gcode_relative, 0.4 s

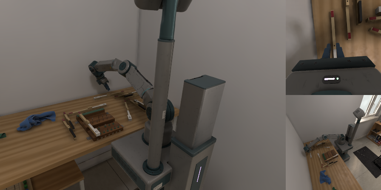R 762 -85 75, 0 -46 -89, -100 1 0, 18. Base. Camera -474 560 649, 70 -58 -41, -62 -78 5

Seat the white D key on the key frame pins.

G91 G1 X-2.9 Y-0.7 Z-35.2 A0.0 B-0.1 C-0.7 S28.0
